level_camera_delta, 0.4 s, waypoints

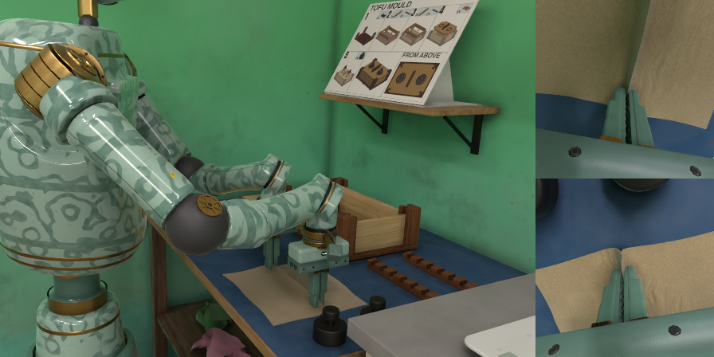R 108 467 930, 1 100 1, -90 2 -44, 2. L 20 465 1108, 2 100 0, -90 2 -44, 2. Base. Camera 1307, 1 23 97, 100 -2 0

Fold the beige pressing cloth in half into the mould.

R504463501506500489499 L504461502506499489500 B500500500
